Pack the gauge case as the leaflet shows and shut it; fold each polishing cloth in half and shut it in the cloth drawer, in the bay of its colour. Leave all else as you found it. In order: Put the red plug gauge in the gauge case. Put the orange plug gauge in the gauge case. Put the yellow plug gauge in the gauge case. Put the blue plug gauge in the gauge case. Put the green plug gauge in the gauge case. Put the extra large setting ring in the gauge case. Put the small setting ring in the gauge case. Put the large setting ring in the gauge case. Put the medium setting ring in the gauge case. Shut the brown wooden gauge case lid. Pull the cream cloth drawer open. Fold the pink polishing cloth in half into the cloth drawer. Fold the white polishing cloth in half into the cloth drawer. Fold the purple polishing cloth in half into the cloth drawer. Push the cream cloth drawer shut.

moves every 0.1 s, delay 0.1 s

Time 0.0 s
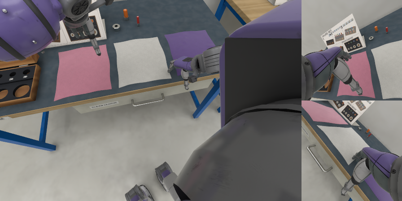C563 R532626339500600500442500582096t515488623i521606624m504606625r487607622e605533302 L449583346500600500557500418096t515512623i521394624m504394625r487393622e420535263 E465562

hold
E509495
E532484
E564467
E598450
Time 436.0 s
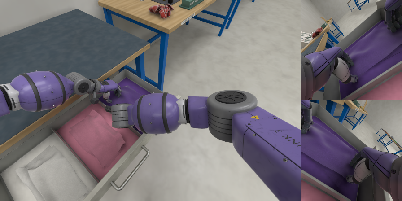C555 R495642321505600499559497580034t515523624i521571625m504571625r488572622e546568285 L454642350499600505433503425034t515478624i520429626m504429626r487428622e402558277 E506554

L499504499t500495500i500507500m500506500r500506500
Lt500498499i500502499m500501499r500506500
Lt501488498i499507498m500503499r500507500
Lt502478494i499512496m500506498r500506500
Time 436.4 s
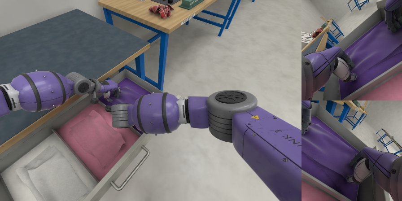C555 R495642321505600499559498580034t515523624i521571625m504571625r488572622e546568285 L454642350500600505434504425021t515473624i521436626m504436625r487436622e402558277 E506554

Rt501497501 Lt503475491i499514495m500507497
Lt502485494i500510497m500505498r500503500
Lt501494498i500505499m500502500r500503500
Rt502497500 Lt500499500i500503500m500499501
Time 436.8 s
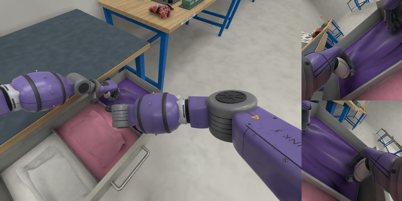C555 R495642321505600499559498580034t515523625i521571625m504571625r488572622e546568284 L454643350499600505434503425000t516457621i520444623m504443622r487442622e402558277 E506554

Lt500501501i500502501m500499502r500502500
Lt500502501r500502500
Lt499502501i500501500
Lt499502501r500502500
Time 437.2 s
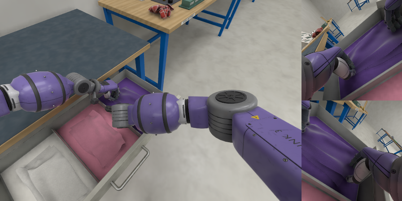C555 R495642321505600499559498580034t515522624i521571625m504571625r488572622e546568285 L454642350500600505434504425001t516460622i520445624m504442624r487445622e402558277 E506554

Lt499502501i500499500
Lt500503501
hold
Lt500503501i501499501
Li501498501
Rt501500500i500498500m500498500r500497500 Lt500503501m500499501
Rt500504500i500496500m500496500r500494500 Lr500501500
Ri500495500m500496500
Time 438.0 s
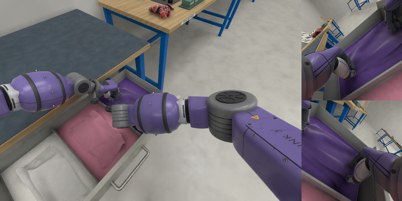C555 R495642321505600499559497580033t515523624i521571625m504570625r488570622e546568284 L454642350499600505434503425004t515463624i521445624m504442625r487447622e402558277 E506554

Rt500504500i500495500m500496500r500494500 Li500499501
Rt500504500i500495500m500496500
Rt500504500i500495500m500496500
Rt500504500i500497500m500497500 Lm500501500
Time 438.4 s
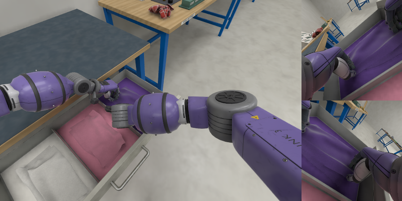C555 R495642321505600499559497580023t515527624i521565625m504565625r488563622e546568284 L454642350500600505434503425005t515464624i521445625m504442625r487448622e402558277 E506554

Rt501500500i500499500m500501500r500499500 Lr500501500
Rt501510497i500494498m500497499r500495500
Rt502519494i500488496m500494498 Lt500501500
Rt502522493i499488496m500493498
Rt502513496
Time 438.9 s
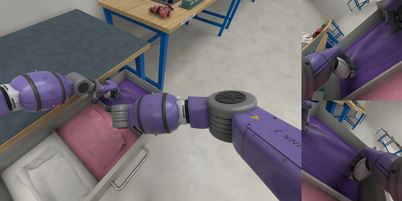C555 R495642320506600499559497580007t515537622i521558624m504561624r488559622e546568284 L454642350500600505434504425004t515464624i521445625m504443625r487448622e402558277 E506554

R501502500t501510496i500493498m500497499r500498500
Rt501509497m500498500r500497500
R501503500t501507498i500494499
Rt501505498i499495499r500498500
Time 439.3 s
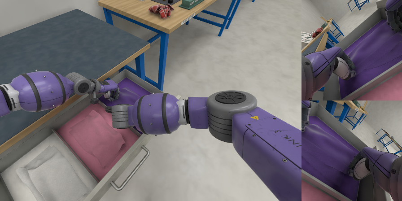C555 R495642320506600499559497580000t516542621i521556623m504556623r488556622e546568284 L454642350500600505434504425005t515464624i521445625m504443625r487448622e402558277 E506554

R500503500t500502500i499497500m500500501r500498500
Rt500500501i500498500m500501501
Rt500498501i500499500
Rr500498500
Rt500498501i500500501
R500503499t500498501i500501501m500501501
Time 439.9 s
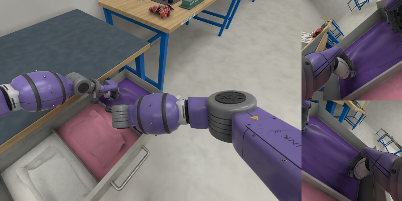C555 R495642321506600500559497580002t515539623i520555624m504557624r488553622e546568284 L454642350500600505434504425005t515464624i521445625m504443625r487448622e402558277 E506554

Rt500497501
Rm500500501 Lt500496499i500501499m500501499
Lt501488497i499506498m500503499
Lt502479493i499511496m500506498
Lt502479491i499511496m500506498
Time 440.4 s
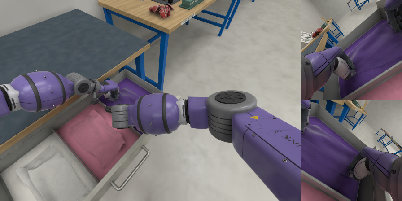C555 R495642321506600500560497580004t515537623i520555625m504557625r488552622e546568284 L454642350500600505434503425000t515460623i521446624m504445624r487448622e402558277 E506554

Rt500498501 Lt502479491i499512495m500505498r500501500
Lt503479491i499513495r500502500
hold
Rr500499500 Li500514495m501504499
Lt503478490
Lr500501500
Lt503477490i500514494m500504498
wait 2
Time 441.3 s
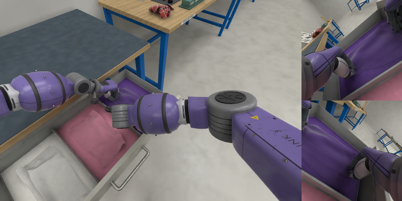C555 R495642321506600500559497580004t515537624i520555625m504557625r488551622e546568284 L454642350500600505434504425000t515460624i519447625m504449624r487451622e402558277 E506554

Rt501503499i500498500m500498499
R500503500t501511496i500494498m500496498
Rt502520492i500489496m500494497
R500502499t503522491i499488495m500494498
Ri499488495
Ri499487495r499499500
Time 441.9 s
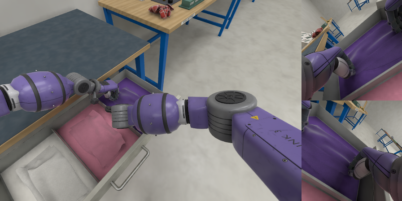C555 R495642320506600499559497580000t515541623i520554625m504552624r488551622e546568284 L454642350500600505433504425000t515460624i519447625m504449624r487451622e402558277 E506554

Rt503521491m501496498
Ri500486495r500498500
Rm500495498
Ri499486494
Rt502522490
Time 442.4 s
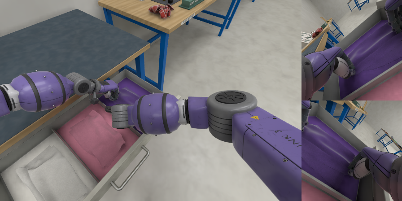C555 R495642320506600500560497580000t516541623i522553625m504552624r488549622e546568284 L454642350500600505433504425000t515460624i519447625m504449624r487451622e402558277 E506554

Ri498486494
R500503500
L499503500
R500501501r500499500 L499501501
R501499501 L500499502
R502496502 L501495502
R502492502m501496498 L502491502r500501500
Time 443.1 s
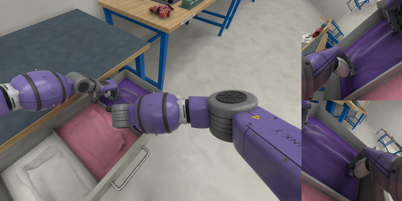C555 R495642320506600499560497580000t516541623i523553625m504551624r488548622e546568284 L454642350499600505433503425000t515460624i519447625m504449624r487451622e402558277 E506554

R502489502 L502488503
R503488502 L502488503i501515494
R503487503 L502487503499500501500
R501488503 L502488503t503477490
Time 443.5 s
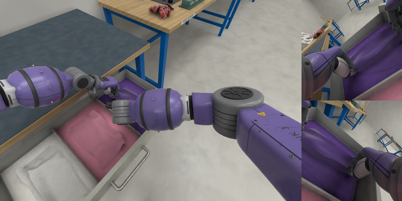C555 R496637321506600499560497580000t516541623i523553625m504551624r488548622e548566285 L455637352499600505433503425000t515460624i521447625m504449624r487452622e401556277 E506554

R501490502499501500500 L502489503t502477490m500504498
R501492502 L502492503
R501495502 L502495502
R501497501 L501497501m501505498
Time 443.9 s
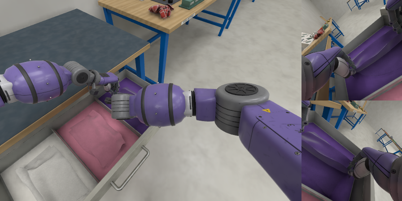C555 R497633322506600498560498580000t516541623i523553625m504551624r488548622e549564287 L456632353498600504434502425000t516459624i523447625m504450624r487452622e401554278 E506554

hold
hold
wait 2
R501496501 L501497502
R502491503501499501500 L503492504500500499500
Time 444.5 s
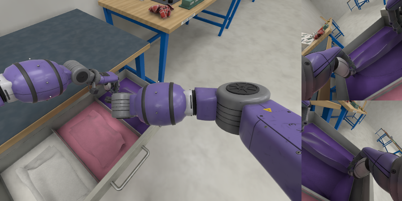C555 R497632322506600498560498580000t516541623i523553625m504551624r488548622e550564287 L456632353498600504433502425000t516459624i523447625m505450624r487452622e401554278 E506554

R504485506e507489505 L505484507
R506480508501500500500e508486506 L507479508500500499500
R506475509501501500500e509486506 L508474511
R506473509501501501500e509486506 L507473511499500499500
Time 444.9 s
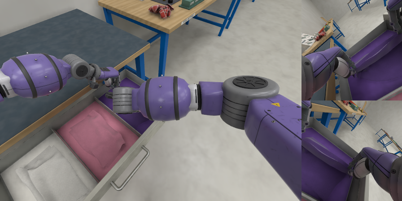C555 R498626325505600500560497580000t516541623i523553625m504551624r488548622e552560288 L458626356500600504434503425000t516459624i523447625m505450624r487452622e401552280 E506554

R504472507501500501500 L506472509
R503473504 L503474506500500499500
R501474502501500500500 L501474503500499499500
R499476500502500500500 L500475501500499499500e495487499
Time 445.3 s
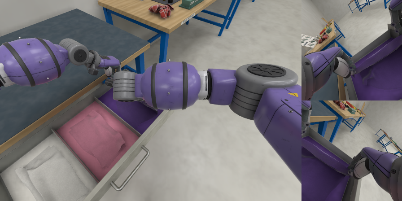C555 R500614328504600501560497580000t516541623i523553625m504551624r488548622e556554291 L460614359501600503434503425000t516459624i523447625m505450624r487452622e402548282 E506554

R498477500502499501500 L500476500
R498477500e502486504 L500476500500500498500
R498477499e500482505 L499477500
R497476499e497476506 L499477500
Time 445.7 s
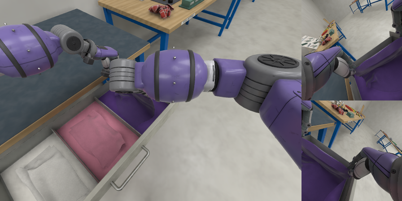C555 R500604328503600504559496580000t516541623i523553625m504551624r488548622e557549292 L460603360503600504434504425000t516459624i523447625m505450624r487452622e400544281 E506554

R497476499501501500500e496473506 L499476500
R498478499e496473505 L499478499
R498478499e497473504 L499478500
R498480498e496474503 L498480500500501500500
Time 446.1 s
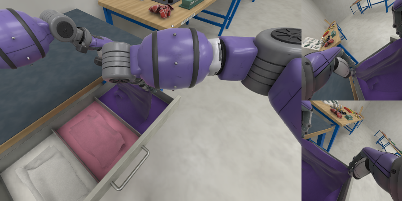C555 R499594328503600505560495580000t516541623i523553625m504551624r488548622e556538294 L460593359503600504434505425000t516459624i523447625m505450624r487452622e398540281 E506554

R499480498e498474501 L498480499
R499480497e498474500 L497481497
R497480496e494474500 L497481496
R496482494e495474499 L495483494
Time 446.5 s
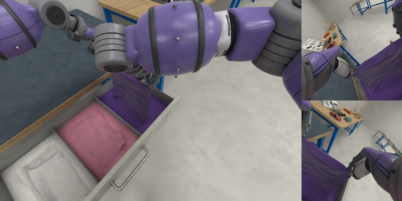C555 R498585327503600505560495580000t516541623i523553625m504551624r488548622e555527295 L459585359504600504434505425000t516459624i523447625m505450624r487452622e397537280 E506554

R494481493e492472498 L493481493
R492482491e491473497 L493481492
R492483490e490477497 L491484490
R492482491e489476496 L491483490e494496494
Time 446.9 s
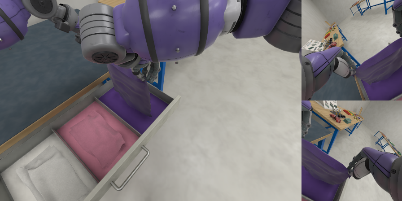C555 R496578323503600505560495580000t516541623i523553625m504551624r488548622e552516294 L456577356503600504434505425000t516459624i523447625m505450624r487452622e394534277 E506554

R491485490499500499500e489482496 L491486489e491497490
R491485490e491484496 L492485490
R494491493500500500500e495489497 L494491493
hold
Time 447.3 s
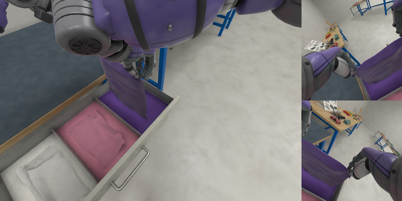C555 R492570319503600504560495580000t516541623i523553625m504551624r488548622e548507293 L452570351503600504434505425000t516459624i523447625m505450624r487452622e391531273 E506554

hold
hold
hold
hold
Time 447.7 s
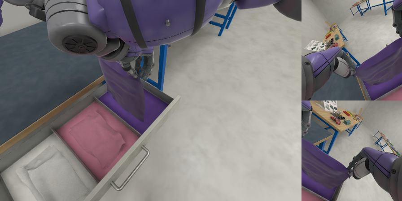C555 R491569318503600504560495580000t516541623i523553625m504551624r488548622e548506292 L452569351503600504434505425000t516459624i523447625m505450624r487452622e390531272 E506554

hold
hold
hold
hold
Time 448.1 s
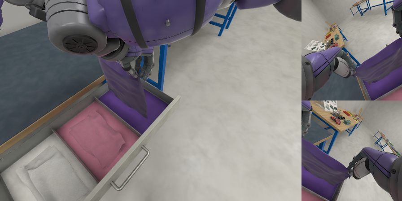C555 R491569318503600504560495580000t516541623i523553625m504551624r488548622e548506292 L452569351503600504434505425000t516459624i523447625m505450624r487452622e390531272 E506554

hold
hold
hold
hold
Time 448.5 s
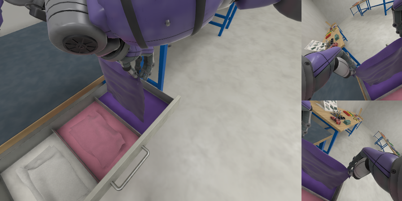C555 R491569318503600504560495580000t516541623i523553625m504551624r488548622e548506292 L452569351503600504434505425000t516459624i523447625m505450624r487452622e390531272 E506554

hold
hold
hold
hold
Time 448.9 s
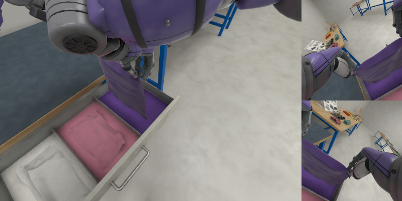C555 R491569318503600504560495580000t516541623i523553625m504551624r488548622e548506292 L452569351503600504434505425000t516459624i523447625m505450624r487452622e390531272 E506554

hold
hold
hold
hold
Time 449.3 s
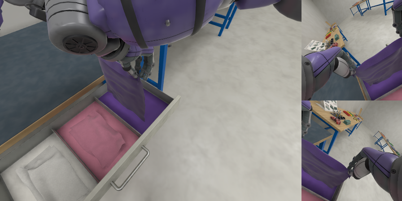C555 R491569318503600504560495580000t516541623i523553625m504551624r488548622e548506292 L452569351503600504434505425000t516459624i523447625m505450624r487452622e390531272 E506554

hold
hold
hold
hold
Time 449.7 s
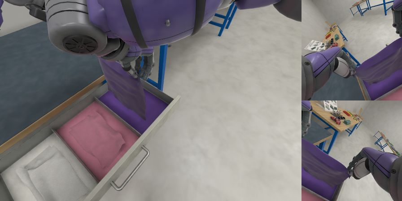C555 R491569318503600504560495580000t516541623i523553625m504551624r488548622e548506292 L452569351503600504434505425000t516459624i523447625m505450624r487452622e390531272 E506554

hold
hold
hold
hold
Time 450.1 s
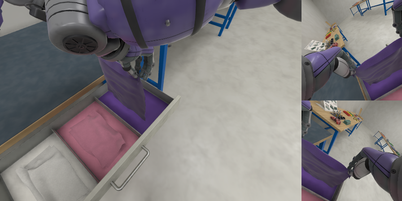C555 R491569318503600504560495580000t516541623i523553625m504551624r488548622e548506292 L452569351503600504434505425000t516459624i523447625m505450624r487452622e390531272 E506554

hold
hold
R498502497 L498502497
R496504494 L495503494
R493506490e494508502 L492506490500499500500
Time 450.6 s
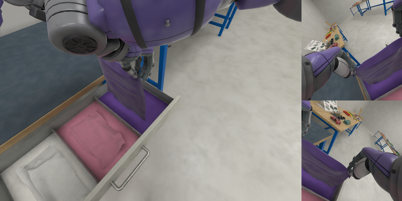C555 R491570318503600504560495580000t516541623i523553625m504551624r488548622e547506292 L452570350503600504434505425000t516459624i523447625m505450624r487452622e390531272 E506554

R491508488e494516504 L491508489
R492508490e491514503 L492509490
R493508493e493510502 L494509493
R496510495e495510502 L497510495
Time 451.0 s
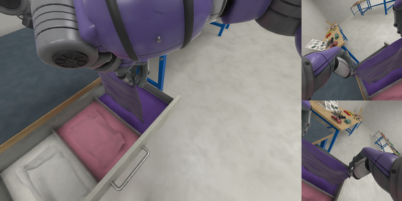C555 R488572314503600504560495580000t516541623i523553625m504551624r488548622e544510293 L448572346503600504434505425000t516459624i523447625m505450624r487452622e387531267 E506554

R498511497e498513502 L498511498e499502498
R499511499499500500500e501516503 L499511500
R499513500e500515502 L500512500499500500500
R500513500499500501500e502513502 L500513499
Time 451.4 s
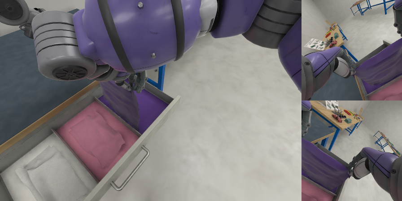C555 R487577312503600504560495580000t516541623i523553625m504551624r488548622e543516294 L447577345503600504434505425000t516459624i523447625m505450624r487452622e386532265 E506554

R500511501 L500511501500500501500
R503513503499500501500 L502513502
R505509507e507511501 L505507507500500501500
R509511510499500501500e510517501 L508511510499500501500
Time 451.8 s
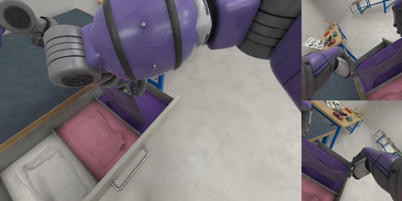C555 R487582313502600503560497580000t516541623i523553625m504551624r488548622e544520295 L447582345502600503434504425000t516459624i523447625m505450624r487452622e386534266 E506554

R510511512e512514501 L510512512
R510512512499500501500 L510513512499500501500
R509513511 L509513511
R509513512 L510513511
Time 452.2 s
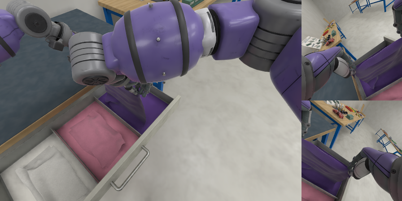C555 R491587317501600501560499580000t516541623i523553625m504551624r488548622e549526295 L451587350501600501434502425000t516459624i523447625m505450624r487452622e390536272 E506554

R510515512500500500500 L511515512499500500500
R511516512499500500500 L511516512
R511516512 L510517513
R510516512500500501500 L509516513
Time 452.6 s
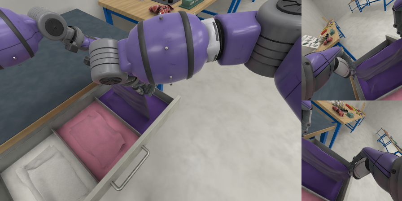C555 R495594322501600500560499580000t516541623i523553625m504551624r488548622e552530295 L456593355501600500434500425000t516459624i523447625m505450624r487452622e395539278 E506554

R509516512 L509515512
R510515512 L510514512
R510514512e506503499 L511514513
R511514511 L510514512
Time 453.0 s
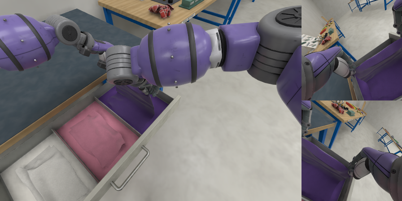C555 R499600328500600500560500580000t516541623i523553625m504551624r488548622e556533295 L460600360501600500434500425000t516459624i523447625m505450624r487452622e401543283 E506554

R511514512 L510515512
R510516511 L510515512
R510515511 L510514512
R509515511 L509515511
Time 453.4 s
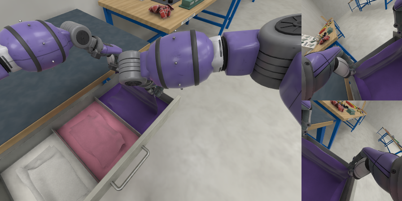C555 R503607333500600500560500580000t516541623i523553625m504551624r488548622e558536295 L464607366501600500434500425000t516459624i523447625m505450624r487452622e408546287 E506554

R508515511 L508514509
R508515510 L507514508e513504507
R508514508 L507515508
R506513506 L506515507
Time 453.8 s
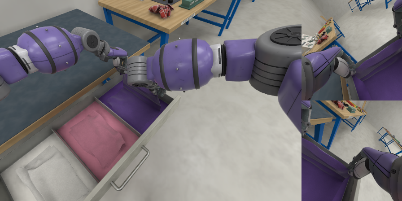C555 R507614338500600500560500580000t516541623i523553625m504551624r488548622e559539294 L468613370501600500434500425000t516459624i523447625m505450624r487452622e414549291 E506554

R504513505 L505514505
R501512502501500499500 L501511501
R498510498e494503501 L498509498501499500500
R495509495502500499500 L495509496502499499500
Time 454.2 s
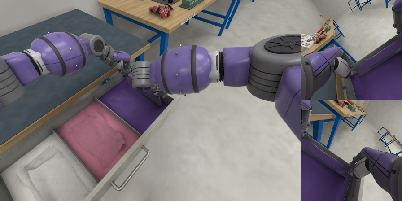C555 R509619340500600500560500580000t516541623i523553625m504551624r488548622e559543293 L470619372501600500434500425000t516459624i523447625m505450624r487452622e418552292 E506554

R493509493502500499500 L494510493503500498500
R492509490502500498500 L493509491
R491510488502500498500 L491510489502500498500
R489510487502500499500 L490510487502500498500
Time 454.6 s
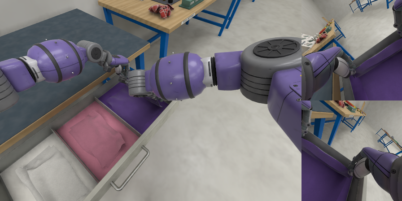C555 R507623337503600503560496580000t516541623i523553625m504551624r488548622e555544293 L467622369502600503435504424000t516459624i523447625m505450624r487452622e414554289 E506554

R489510488502500499500 L489509486502500498500
R490510488502500498500 L490510487
R491509489 L491510490501500499500
R492509490502500499500 L492510491501500499500
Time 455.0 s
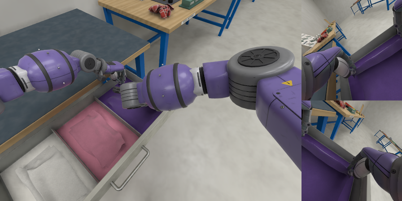C555 R502627331505600506560493580000t516541623i523553625m504551624r488548622e551548293 L463627364505600506435508425000t516459624i523447625m505450624r487452622e408556284 E506554

R492509491 L492510491501500498500
R493509492501500499500e493512496 L493509491
R494509492e495515494 L494509492
R494510492e496515494 L494510493501500500500
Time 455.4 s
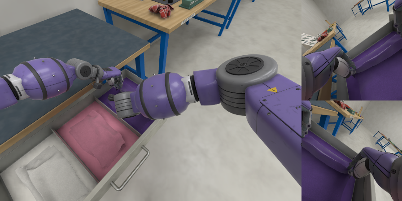C555 R499631328506599508560490579000t516541623i523553625m504551624r488548622e547553291 L460631360507599507435510425000t516459624i523447625m505450624r487452622e405558280 E506554

R494510494e496514495 L494510493
R494511494e496514495 L494510493
R495509494e496513494 L495509494
R496509494e497512494 L496510494
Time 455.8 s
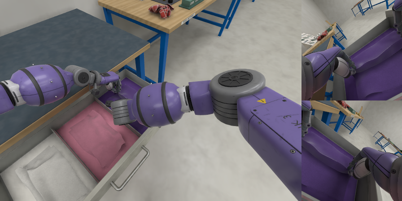C555 R496635325506599508560490579000t516541623i523553625m504551624r488548622e546559289 L457635357507599508435511425000t516459624i523447625m505450624r487452622e403559278 E506554

R497509495e498511495 L496509495
R498506497e499508497 L497506497
R499502499e499503498
hold
